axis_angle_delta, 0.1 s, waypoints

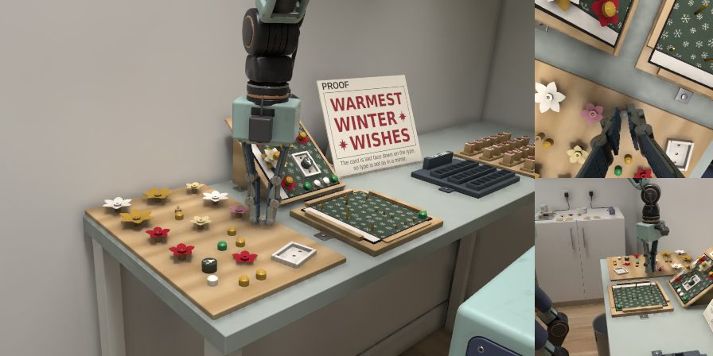R 545 -121 33, 0 0 -100, -83 -55 0, 13. Base. Camera 1 422 363, 66 -67 -34, -70 -71 4

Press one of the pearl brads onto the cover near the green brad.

position: -3.6 -3.9 4.5; rotation: 0.03 -0.09 1.00 0.3; gripper: 0.0
base: 0.0 0.0 0.0
